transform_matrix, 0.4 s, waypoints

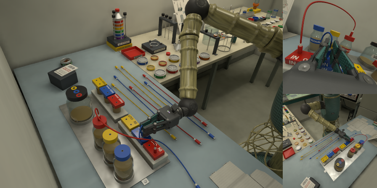R 841 66 112, 88 47 2, 47 -88 1, 11. Camera 929 621 737, -10 -77 -63, -99 12 1
matrix: -0.022 0.466 0.885 0.841 0.004 -0.885 0.466 0.066 1.000 0.014 0.018 0.112; gripper: 0.011

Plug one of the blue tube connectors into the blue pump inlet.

matrix: -0.021 0.465 0.885 0.841 0.004 -0.885 0.465 0.066 1.000 0.014 0.017 0.093; gripper: 0.000
